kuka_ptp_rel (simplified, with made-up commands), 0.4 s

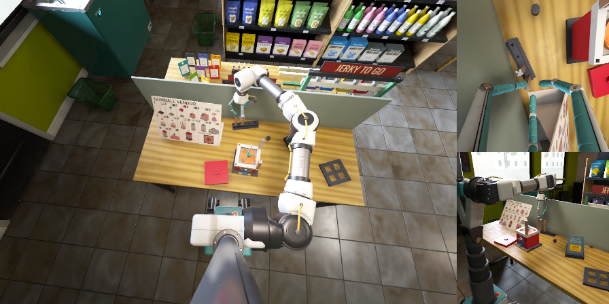R joints 96 17 -103 53 -79 82 81, 678 -49 200, -1 2 -100, -69 72 2, 32, tips 0 -22 199, 19 11 199, -19 11 200. Torso joints 366. Base. Camera 61 -4 1125, 36 1 -93, 3 -100 0

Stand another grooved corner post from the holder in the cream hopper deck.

PTP_REL {A1 -2.09, A2 -4.45, A3 -0.46, A4 -8.01, A5 0.10, A6 0.26, A7 -0.63}
GRIP(32.1)
